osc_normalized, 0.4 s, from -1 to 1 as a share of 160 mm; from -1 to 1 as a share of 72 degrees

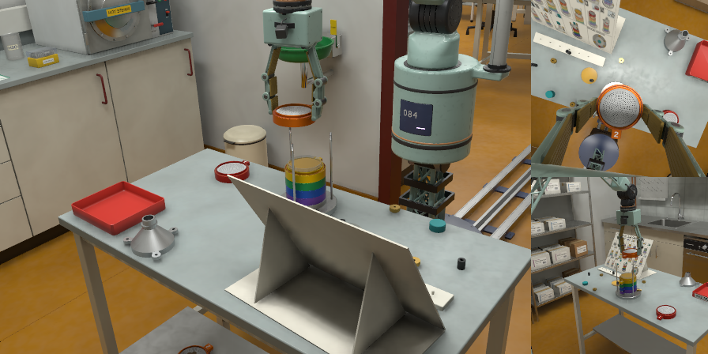R 844 34 290, 3 -1 -100, 19 -98 1, 107. Base. Camera 1877 890 756, -66 -62 -44, -66 75 -6

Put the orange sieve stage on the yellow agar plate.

[-0.113, 0.044, -0.525, 0.004, 0.000, 0.008, -0.15, 0.000, 0.000, 0.000]
